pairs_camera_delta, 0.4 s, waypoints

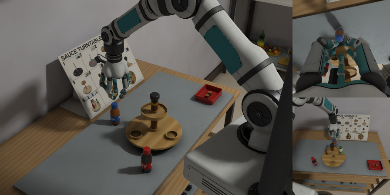R -118 -18 1426, 1 84 54, 99 5 -9, 33, tips 0 -24 147, 23 -8 147, 15 20 146, -15 20 147, -24 -8 147. Base. Camera 931, 0 -84 -55

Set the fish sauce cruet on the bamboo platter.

position x=-11 y=+2 z=+2 rotation rx=+0.4 ry=-0.6 rz=+0.1 grip=-1 thumb thumb_x=+0 thumb_y=-1 thumb_z=+0 index index_x=+0 index_y=+0 index_z=+0 middle middle_x=+0 middle_y=+1 middle_z=+0 ring ring_x=+0 ring_y=+0 ring_z=+0 little little_x=+0 little_y=+0 little_z=+0 | base forward=+0 left=+0 turn_left=+0.0
